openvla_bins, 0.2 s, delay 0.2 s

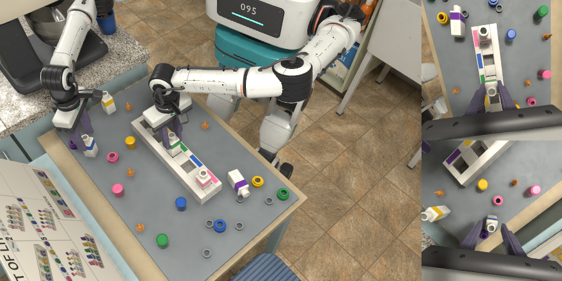R -379 -6 1132, 0 57 82, -14 82 -56, 54. L -114 1 1111, -1 57 82, -76 54 -38, 33. Base. Camera 1019, 1 -57 -82

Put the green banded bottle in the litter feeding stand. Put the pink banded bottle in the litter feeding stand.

128 130 131 128 128 128 107 128 133 135 128 128 128 54 128 128 128
